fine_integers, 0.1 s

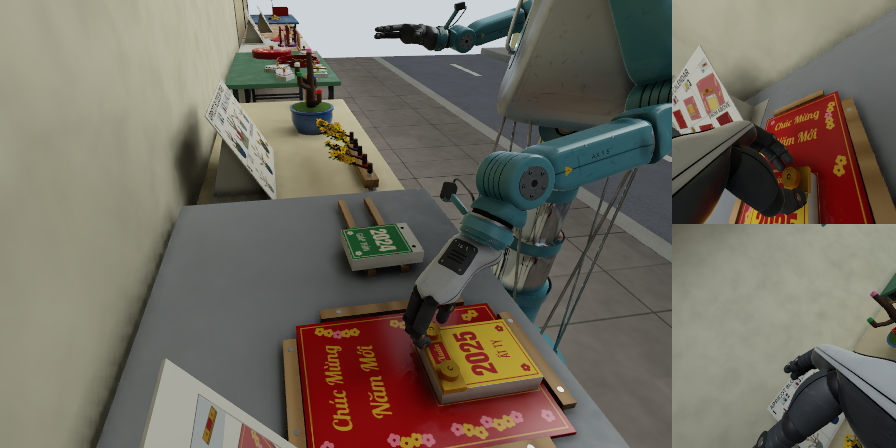R 464 -95 340, 7 100 3, 100 -7 1, 96, tips 15 -12 123, 21 106 124, 4 106 125. L 67 566 57, 1 -1 -100, -23 -97 1, 36, tips 15 -21 125, 23 -72 125, 7 -72 125. Base. Camera -23 948 459, 46 -71 -54, -84 -55 0
46421,-9532,33987,-12289,-11622,-12813,9600,1501,-1200,12308,2122,10562,12426,403,10631,12533,6708,56565,5691,31074,-3662,132,3573,1549,-2134,12470,2350,-7207,12538,663,-7207,12543,0,0,0

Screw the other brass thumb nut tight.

46386,-9442,33996,-12282,-11631,-12808,9600,1500,-1198,12309,2123,10560,12426,403,10630,12534,6741,56667,5690,31117,3699,45,3550,1563,-2141,12468,2349,-7212,12536,661,-7212,12539,0,2,1
